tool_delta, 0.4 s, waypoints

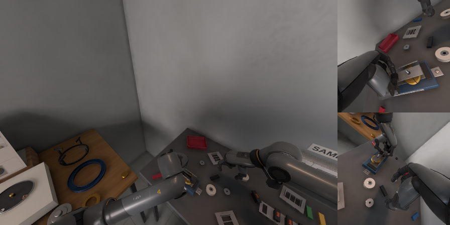R 269 495 280, 1 100 1, -75 0 66, 33, tips 17 12 123, 27 80 125, 6 44 75, -13 40 66. L 64 556 321, 1 100 0, -43 0 -90, 5, tips 17 -29 108, 25 -59 109, 6 -44 75, -13 -40 67. Base. Camera 620, 0 54 84, 100 0 0

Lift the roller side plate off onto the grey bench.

R500500500500500500501t500499500i500500500m500500500r500500500 L501501501500500500495t501495498i499506496m500500496r500500495 B500500500
